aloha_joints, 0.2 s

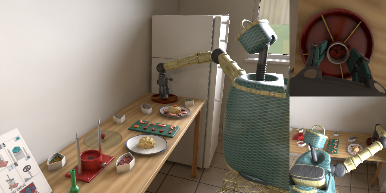R joints 125 53 31 70 -59 -79 1, 789 -646 45, -13 0 -99, 0 100 0, 70. Torso joints 455. Base. Camera 35 1391 717, 40 -87 -30, -91 -42 0
[2.187, 0.925, 0.547, 1.223, -1.032, -1.385, 0.022, 0.62, 0.455, 0.000, 0.000, 0.000]

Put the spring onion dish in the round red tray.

[2.212, 0.923, 0.542, 1.225, -1.028, -1.405, 0.018, 0.62, 0.455, 0.000, 0.000, 0.000]
